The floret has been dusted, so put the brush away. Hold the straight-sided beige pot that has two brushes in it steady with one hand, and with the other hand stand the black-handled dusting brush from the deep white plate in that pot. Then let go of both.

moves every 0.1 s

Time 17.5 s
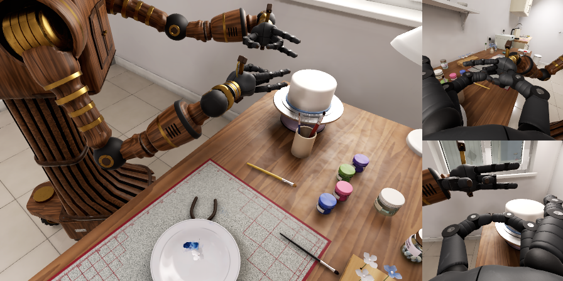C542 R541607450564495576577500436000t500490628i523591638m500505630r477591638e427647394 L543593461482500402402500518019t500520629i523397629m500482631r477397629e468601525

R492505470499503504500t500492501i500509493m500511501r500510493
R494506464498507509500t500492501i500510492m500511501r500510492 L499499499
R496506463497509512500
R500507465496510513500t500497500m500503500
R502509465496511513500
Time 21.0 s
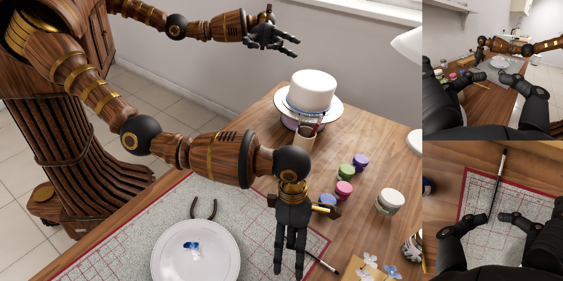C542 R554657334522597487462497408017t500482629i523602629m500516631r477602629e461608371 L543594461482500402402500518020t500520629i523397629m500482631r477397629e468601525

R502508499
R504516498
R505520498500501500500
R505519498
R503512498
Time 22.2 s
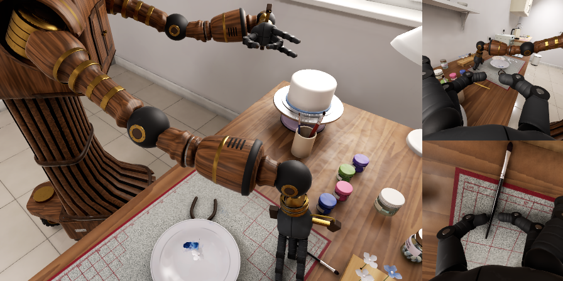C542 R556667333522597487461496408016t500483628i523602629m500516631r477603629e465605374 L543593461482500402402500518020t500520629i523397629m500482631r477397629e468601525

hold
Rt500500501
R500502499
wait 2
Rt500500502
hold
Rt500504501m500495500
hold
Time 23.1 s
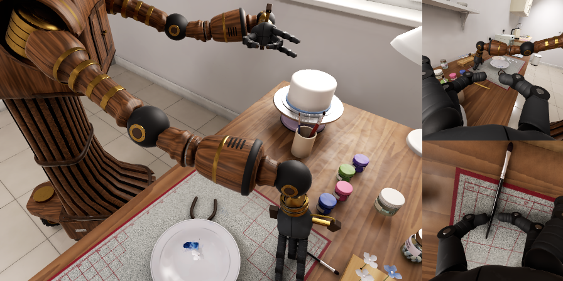C542 R556667333522597487461497408014t500483629i523602629m500516631r477603629e465605374 L543593462482500402402500518020t500520629i523397629m500482631r477397629e468601525

Rt500504500m500495500
R499501499t500503500m500495500
Rt500503500m500495500
Rt500503500m500495500
Rt500504500m500495500
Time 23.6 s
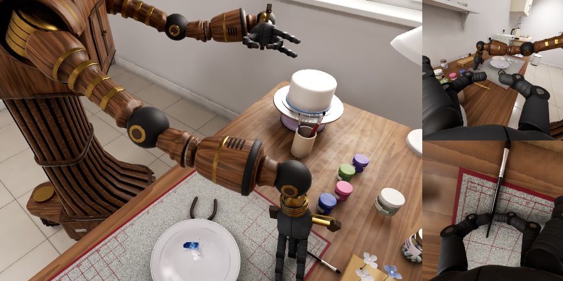C542 R556667333522597487461497408002t500488629i523602629m500508631r477603629e465605374 L543593461482500402402500518020t500520629i523397629m500482631r477397629e468601525

Rt500504500m500495500
Rt500500499m500498499
R500502500t500502498i500499502m500494496r500497503
R500502500t500503498i500496503m500493496r500495504
Ri500494505r500494505
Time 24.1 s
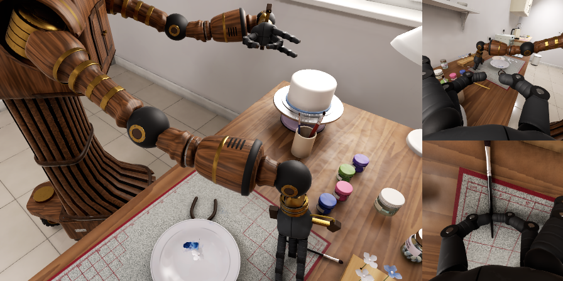C542 R556667333522597487461496408000t500488628i523601630m500506631r477602629e465605374 L543593461482500402402500518020t500520629i523397629m500482631r477397629e468601525

Rt500504498i500494505m500493496r500494505
Ri500494505r500494505
Ri500494505r500494505
Ri500493505
Ri500493504r500494505
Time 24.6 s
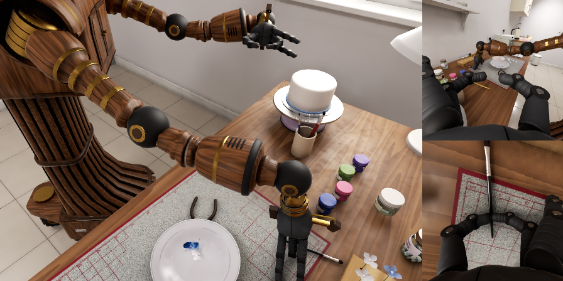C542 R556667333521597486461496408000t500488629i523593637m500506631r477601630e465605374 L543593461482500402402500518020t500520629i523397629m500482631r477397629e468601525

Ri500493504
Ri500493504
Ri500493504
Ri500493504
hold
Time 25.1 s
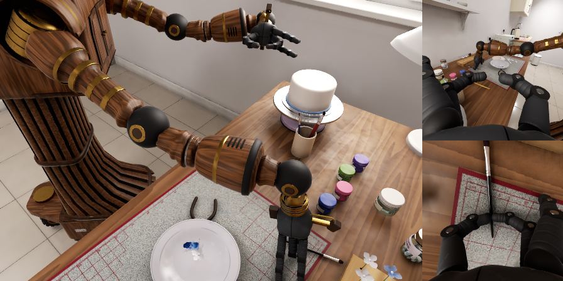C542 R556667332521597486461495408000t500488629i523584642m500506631r477600631e465605374 L543593461482500402402500518020t500520629i523397629m500482631r477397629e468601525

R501503501
Rr500494505
hold
R500502501
R500499501
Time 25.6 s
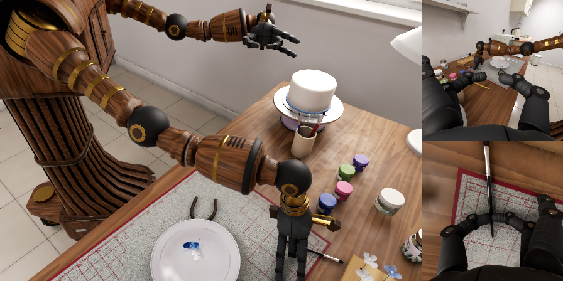C542 R556667332521597486461495408000t500488629i523584643m500506631r477600632e465605374 L543593461482500402402500518020t500520629i523397629m500482631r477397629e468601525

R500495501
R500490502r500494505
R498485502r500494505
R496481502i500499500r500493505
R495480501
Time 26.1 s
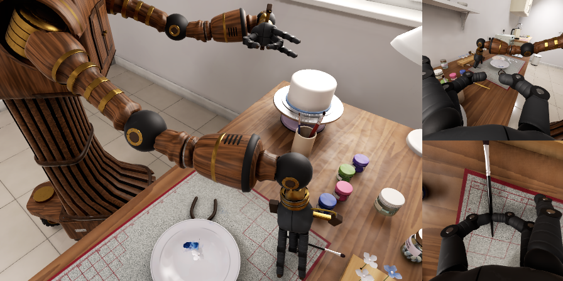C542 R555661333522597487461496408000t500488629i523579645m500506631r477592638e463607373 L543594461482500402402500518020t500520629i523397629m500482631r477397629e468601525

R495482502
R496487502i500499500r500497502
R498493501
hold
hold
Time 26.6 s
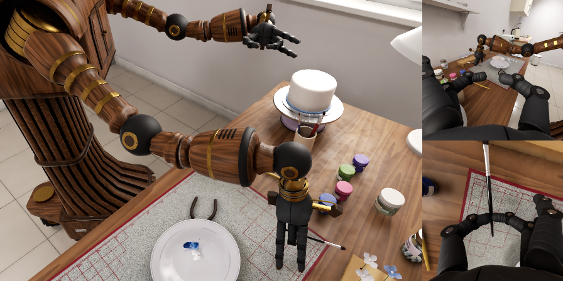C542 R554655334522597487461497408000t500488629i523577645m500506631r477587641e461608371 L543593461482500402402500518020t500520629i523397629m500482631r477397629e468601525

hold
hold
hold
R501500500
hold
hold
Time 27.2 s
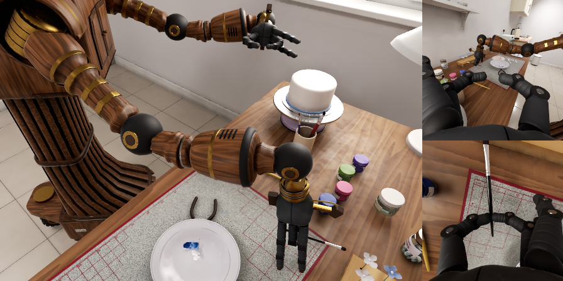C542 R554655334522597487461497408000t500488629i523577645m500506631r477587641e461608371 L543594461482500402402500518020t500520629i523397629m500482631r477397629e468601525

R498493510501498497500
R495487521501496494500
R493484528502494491500
R492483532504491488500
R492482535505490486500
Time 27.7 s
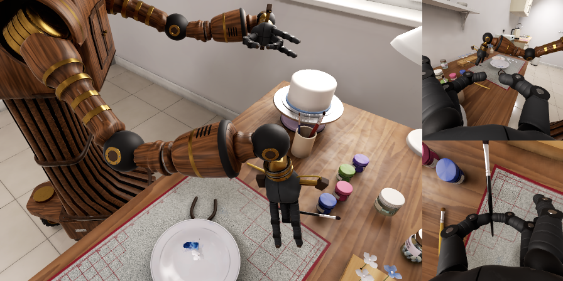C542 R552648348538592494472505404000t500488629i523577645m500506631r477587641e450617367 L543594461482500402402500518020t500520629i523397629m500482631r477397629e468601525

R491482537505490486500
R490482539505489486500
R490481541505489486500
R490481541505490486500
R489481542505490485500
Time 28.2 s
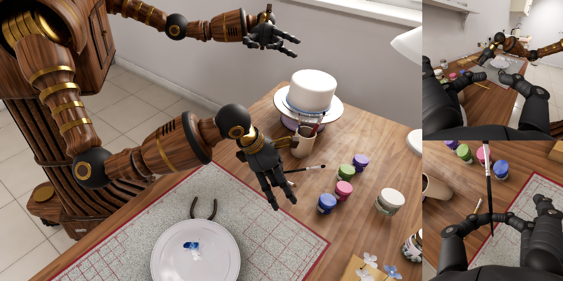C542 R548638368559580507491516402000t500488629i523577645m500506631r477587641e434623358 L543593461482500402402500518020t500520629i523397629m500482631r477397629e468601525

R489481543505489485500
R490481543504489486500
R490482544504490486500
R490483544505490485500
R491483544505489485500
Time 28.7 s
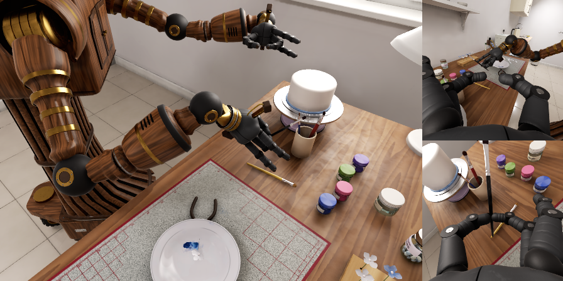C542 R543627395577558527518522404000t500488629i523577645m500506631r477587641e423626355 L543594461482500402402500518020t500520629i523397629m500482631r477397629e468601525

R491483543504489486500
R492483542504490486500
R492484542505490486500
R493485541504489486500
R494486539504490486500
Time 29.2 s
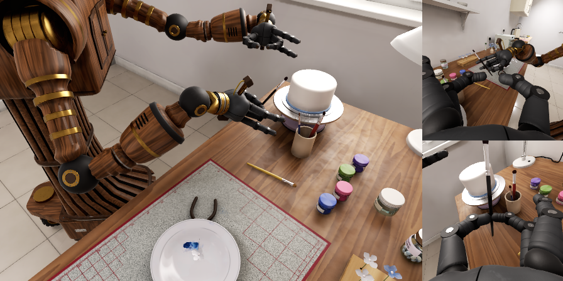C542 R539618418582534546542520411000t500488629i523577645m500506631r477587641e419635364 L543594461482500402402500518020t500520629i523397629m500482631r477397629e468601525

R495487537504490485500
R496488536504490485500
R497489534504490486500
R499490532504489486500
R500491530504489486500
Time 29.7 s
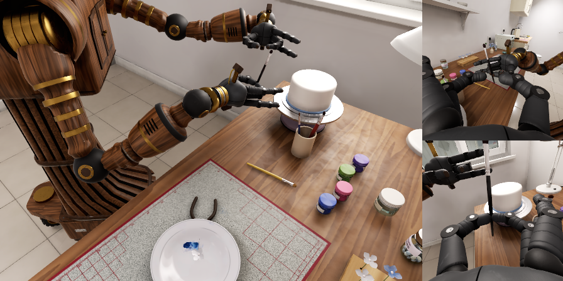C542 R538611438577508563563511423000t500488629i523577645m500506631r477587641e419645381 L543593461482500402402500518020t500520629i523397629m500482631r477397629e468601525

R501492527504490486500
R503494524504490486500
R505496521504490487500
R506497518503492489500
R506498514502495492500
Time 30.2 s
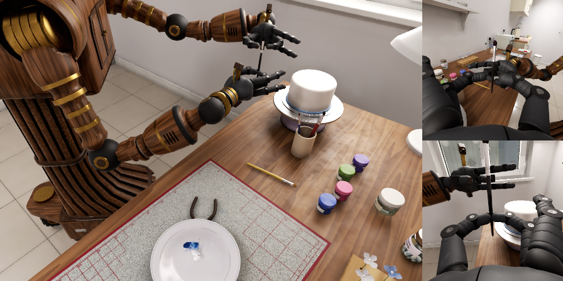C542 R541608450565486575576499435000t500488629i523577645m500506631r477587641e424648394 L543594461482500402402500518020t500520629i523397629m500482631r477397629e468601525

R504498508
R501499502500499499500
hold
hold
hold
hold
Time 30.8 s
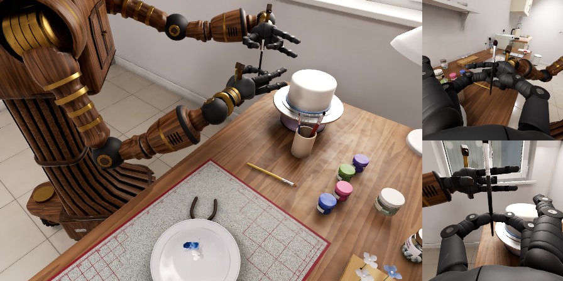C542 R541608451563485576577498436000t500488629i523577645m500506631r477587641e425648397 L543594461482500402402500518020t500520629i523397629m500482631r477397629e468601525

L499499492
L498499484
L497499479
L496499478
L497499483
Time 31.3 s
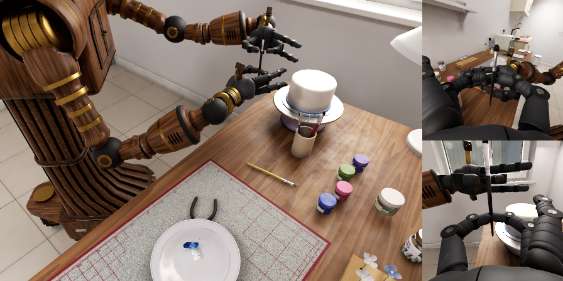C542 R541608451563485576577498436000t500488629i523577645m500506631r477587641e425648397 L541593452482500402402500518020t500520629i523397629m500482631r477397629e467602520

L498500490
hold
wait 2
L500499500
Lt500496500m500504500
Lt500495500m500505500
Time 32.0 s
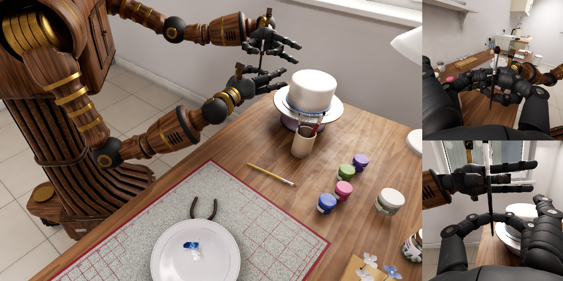C542 R541608451563485576577498436000t500488629i523577645m500506631r477587641e425648397 L541593450482500402402500518017t500518629i523397629m500484631r477397629e466602519

Lm500505500
Lt500496500m500505500
Lt500497500m500505500
Lt500497500m500505500
Lt500497500m500505500
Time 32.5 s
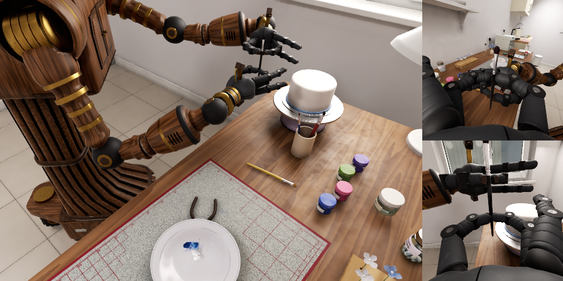C542 R541608451563485576577498436000t500488629i523577645m500506631r477587641e425648397 L541593450482500402402500518005t500513629i523397629m500491631r477397629e466602519

Lt500496500m500505500
Lt500501500m500502500
Lt500499499i500502502m500503498r500502502
Lt500497497i500506505m500505495r500506505
Lm500505496
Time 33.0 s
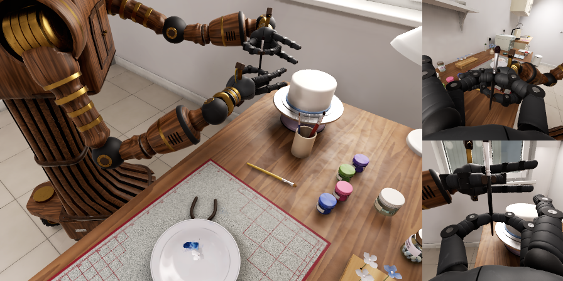C542 R541608451563485576577498436000t500488629i523577645m500506631r477587641e425648397 L541593450482500402402500518000t500512628i523400631m500494629r477400631e466602519

Lt500496498i500506505m500504498r500506505
Li500506505r500506505
Li500506505m500505498r500506505
Li500507505r500507505
Lt500496498i500507504r500507504
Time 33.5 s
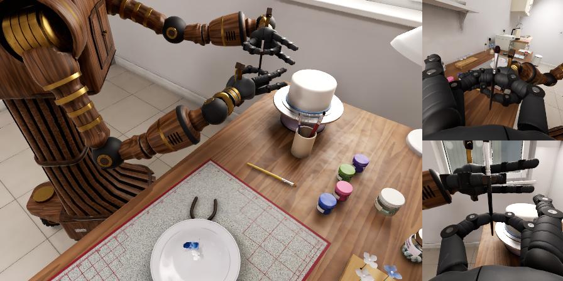C542 R541608451563485576577498436000t500488629i523577645m500506631r477587641e425648397 L541593450482500402402500518000t500512629i523408638m500494630r477408638e466602519

Rt500503498m500495497
Rt500501499m500498499 Li500505503r500505503
Rt500499500m500501500 Li500507504r500507504
R499500500t500498500m500502500
Rt500496500m500504500
Rt500493500i500505498m500509500r500503498
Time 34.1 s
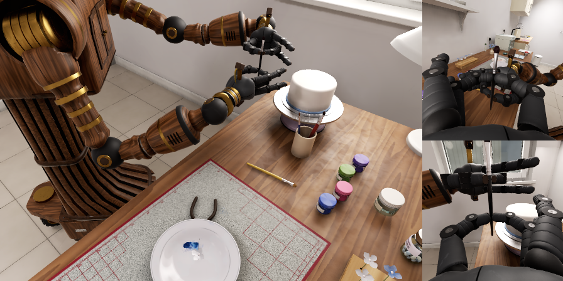C542 R541608451563485576577498436003t500487629i523577645m500507631r477587641e425649397 L541593450482500402402500518000t500512629i523419644m500494630r477419644e466602519

Rt500493500i500515492m500511500r500508494
Rt500495500i500517491r500511492
Ri500516490m500505500r500511491 Li500502501r500502501
Rt500499500i500512491r500509493
R499499499i500506495
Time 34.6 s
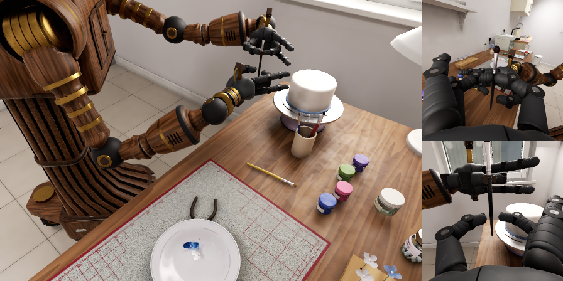C542 R541608451563485576577498436020t500480629i523597634m500518631r477598633e425649397 L541593450482500402402500518000t500512629i523420645m500494630r477420645e466602519

R496500495
R492502489i500504496r500503497
R486507476
R483512464499501501500i500504496r500502498
R485518458497503503500i500504496r500504497
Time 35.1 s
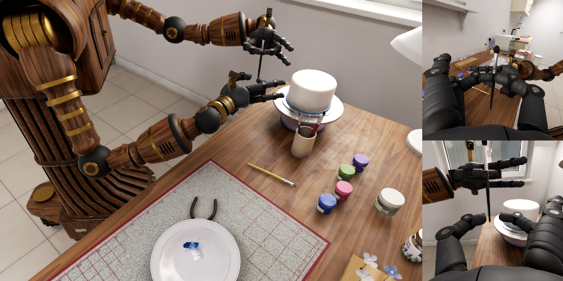C542 R537611443564486576576498436020t500480629i523598633m500518631r477600632e418646383 L541593451482500402402500518000t500512629i523421645m500494630r477421645e466602519

R491520458496504505500i500504496
R499523460495505506500r500502498
R506526462495505506500
R512528464495505506500
R516530467495505506500i500504496
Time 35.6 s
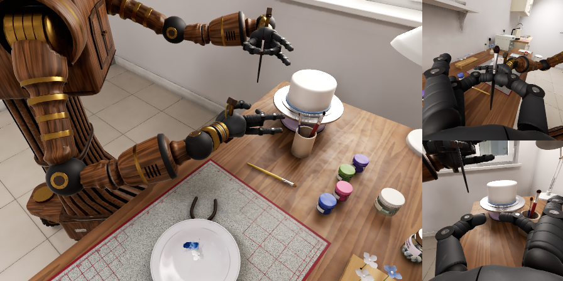C542 R536625419571500570570500429020t500480629i523598633m500518631r477603629e411637363 L541593450482500402402500518000t500512629i523421645m500494630r477421645e466602519

R520530470495505506500
R524530474494505506500
R529530479494506506500
R532529484494506507500i500504496
R533526491493506508500
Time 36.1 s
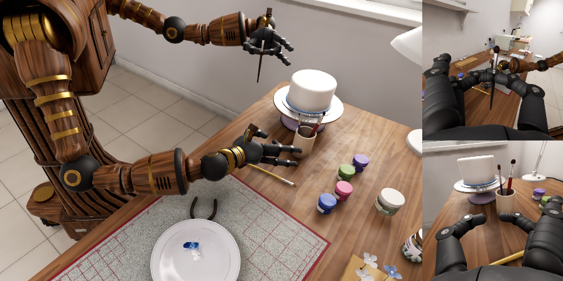C542 R550642405576516563563501423020t500480629i523598634m500518631r477603629e420637368 L541593450483501402402500517000t500512629i523421645m500494630r477421645e466602519

R532522498493506507500
R526516504495505506500
R519509507497503504500
R510503505i500504497
hold
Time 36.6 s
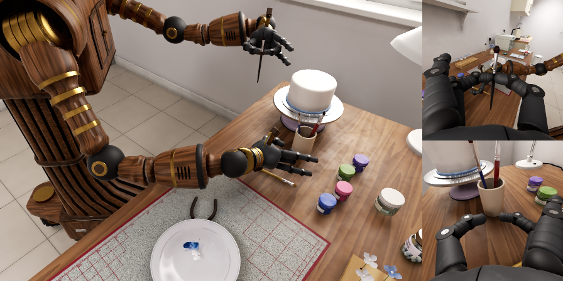C542 R563650406578527556558500419020t500480629i523597634m500518631r477603629e431639378 L541593450482500402402500518000t500512629i523421645m500494630r477421645e466602518

hold
Ri500504496
hold
R500500500t500498502i500502498m500502502r500499501
Rt500487511i500496503m500513511r500492506
Rt500469518i500486509m500534517r500482512
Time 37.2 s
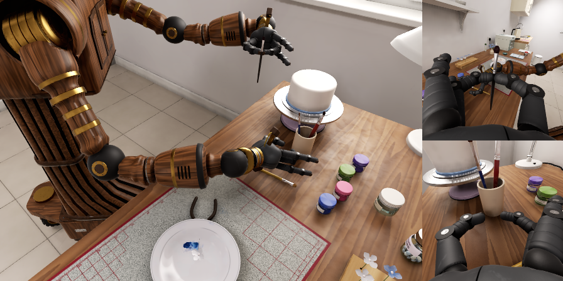C542 R563651406579527556558500418032t500475635i523596635m500525637r477599632e431639378 L541593450482500402402500518000t500512629i523421645m500494630r477421645e466602519

Rt500455515i500484510m500544514r500476515
Rt500458508i500482509m500539506r500479512
Rt500469500
Rt500483497m500514498r500493503
Lm500504498
